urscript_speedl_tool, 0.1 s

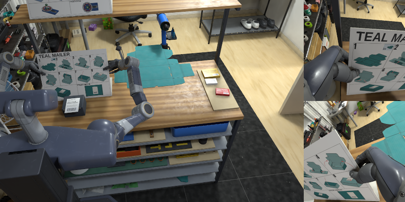R -311 894 1196, -90 42 -4, 10 31 95, 0, tips 14 38 124, 20 54 125, 4 52 125, -12 53 121, -28 49 108. L -687 894 1153, 67 74 -2, 31 -31 -90, 0, tips 16 -38 124, 22 -53 126, 5 -53 126, -13 -55 122, -27 -51 108. Base. Camera 1926, -2 71 71, 100 2 0

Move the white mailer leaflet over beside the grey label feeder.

speedl(in_tool([0.000, 0.000, 0.000, 0.00, 0.00, 0.00]), a=5) # right
rq_move(243) # right
set_thumb([0.000, -0.018, 0.002]) # right
set_index([0.000, 0.016, 0.004]) # right
set_middle([0.000, 0.015, 0.002]) # right
set_ring([0.000, 0.014, 0.000]) # right
set_little([-0.004, 0.017, 0.000]) # right
speedl(in_tool([0.000, 0.000, 0.000, 0.00, 0.00, 0.00]), a=5) # left
rq_move(241) # left
set_thumb([0.001, 0.018, 0.002]) # left
set_index([0.001, -0.015, 0.002]) # left
set_middle([0.000, -0.015, 0.003]) # left
set_ring([-0.001, -0.013, 0.002]) # left
set_little([0.000, -0.017, 0.000]) # left
set_base([0.000, 0.000, 0.00])
